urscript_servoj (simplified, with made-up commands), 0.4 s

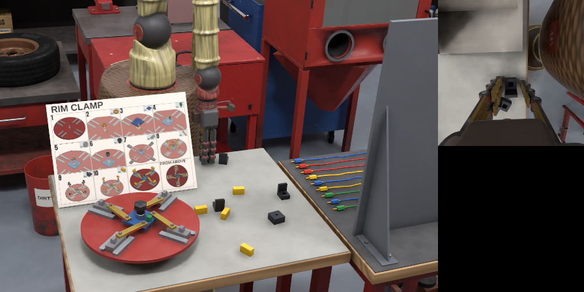R joints -19 -1 53 122 3 6 109, 302 99 25, 0 1 -100, -100 5 0, 44. Torso joints 312. Base. Camera 2006 -618 1041, -81 36 -47, 39 92 4
servoj([-0.3398, -0.0137, 0.9174, 2.1259, 0.0548, 0.1076, 1.9100])
rq_move(169)
set_torso([0.312])
set_base([0.000, 0.000, 0.0000])

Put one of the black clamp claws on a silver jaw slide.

servoj([-0.3418, -0.0091, 0.9157, 2.1236, 0.0483, 0.1093, 1.9181])
rq_move(220)
